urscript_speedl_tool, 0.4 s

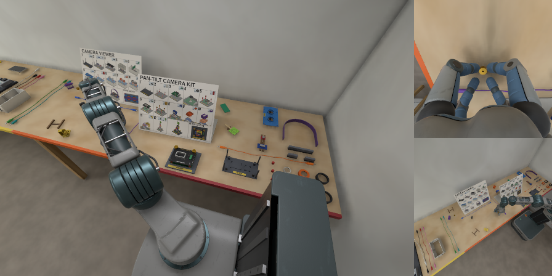R -505 719 666, 0 100 -1, 87 0 49, 28, tips 0 -23 158, 25 0 157, 0 24 158, -25 0 157. Base. Head -74 50. Camera 752, 0 77 64, 100 0 0

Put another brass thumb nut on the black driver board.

speedl(in_tool([0.003, -0.002, 0.027, -0.01, 0.01, 0.00]), a=5)
rq_move(236)
set_thumb([0.000, 0.009, -0.002])
set_index([-0.007, 0.000, -0.002])
set_middle([0.000, -0.009, 0.000])
set_ring([0.007, 0.000, -0.002])
set_base([0.000, 0.000, 0.000])
set_head([0.00, 0.00])
